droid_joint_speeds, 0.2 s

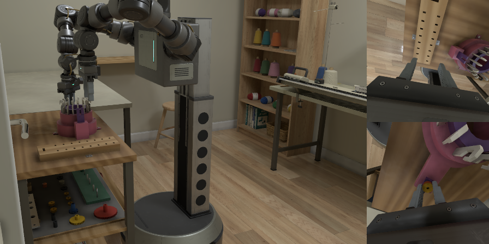R joints 108 17 -122 112 -59 6 -130, 472 -145 83, 0 0 -100, 74 67 0, 24. L joints 122 33 -117 117 -71 20 -10, 473 240 213, 0 0 -100, -2 -100 0, 55. Torso joints 684. Base. Camera 806 1631 531, -45 -85 -29, -88 47 2

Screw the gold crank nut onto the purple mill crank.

[-0.06, 0.03, 0.10, -0.02, -0.11, -0.02, 1.90, 0.85, 0.00, -0.01, 0.00, -0.01, 0.00, 0.00, 0.00, 0.50, 0.001, 0.000, 0.000, 0.00]
